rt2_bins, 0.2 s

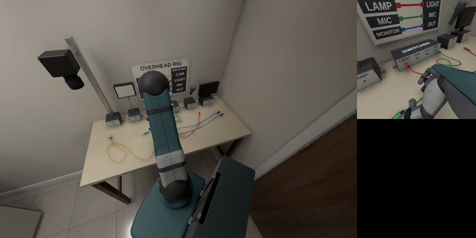R 456 -302 918, 66 16 -73, -1 -98 -22, 28, tips 16 17 106, 16 77 107, 6 44 74. Base. Head -59 47. Camera -19 105 1629, 36 -59 -73, -86 -52 0

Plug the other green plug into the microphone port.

0 124 143 120 107 120 142 181 128 128 128 128 128 128 128 128 128 128 128 128 128 128
